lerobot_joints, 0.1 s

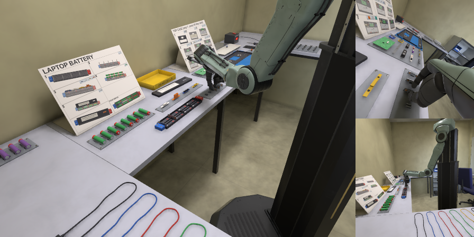R joints 73 18 78 -39 -80 77, 132 -591 795, -2 -12 -99, -83 -55 8, 3, tips 19 40 148, 21 73 150, 8 52 89, -13 48 79. Torso joints 673. Base. Camera 509 555 1334, -13 -84 -54, -99 16 -2
{"j1.pos": 72.8, "j2.pos": 17.8, "j3.pos": 78.3, "j4.pos": -39.1, "j5.pos": -80.3, "j6.pos": 76.6, "grip.pos": 3, "thumb_x.pos": 19.0, "thumb_y.pos": 39.9, "thumb_z.pos": 148.3, "index_x.pos": 21.4, "index_y.pos": 72.6, "index_z.pos": 150.5, "middle_x.pos": 8.3, "middle_y.pos": 52.1, "middle_z.pos": 89.3, "ring_x.pos": -13.4, "ring_y.pos": 48.2, "ring_z.pos": 79.5, "t1.pos": 673.2, "forward.pos": 0.0, "left.pos": 0.0, "turn_left.pos": 0.0}

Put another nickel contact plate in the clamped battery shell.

{"j1.pos": 72.8, "j2.pos": 17.9, "j3.pos": 77.2, "j4.pos": -39.2, "j5.pos": -79.5, "j6.pos": 77.3, "grip.pos": 2, "thumb_x.pos": 19.0, "thumb_y.pos": 40.0, "thumb_z.pos": 148.3, "index_x.pos": 21.3, "index_y.pos": 72.5, "index_z.pos": 150.5, "middle_x.pos": 8.3, "middle_y.pos": 52.0, "middle_z.pos": 89.0, "ring_x.pos": -13.5, "ring_y.pos": 48.1, "ring_z.pos": 79.6, "t1.pos": 673.2, "forward.pos": 0.1, "left.pos": 0.0, "turn_left.pos": 0.0}
